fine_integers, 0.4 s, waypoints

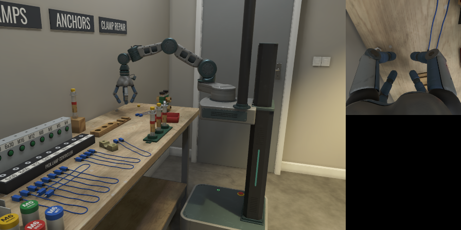R 667 47 87, -1 0 -100, -54 84 1, 56, tips 0 -38 157, 37 0 158, 0 37 158, -38 0 157. Base. Camera -161 1585 452, 30 -92 -26, -95 -32 1
66723,4736,8711,8858,-30063,-70,5628,0,-3800,15706,3736,0,15757,0,3728,15752,-3788,0,15710,0,0,0

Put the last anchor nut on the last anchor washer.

72429,1379,5313,12266,-28933,-3,5616,0,-3805,15703,3766,0,15757,0,3654,15743,-3710,0,15708,16,0,0
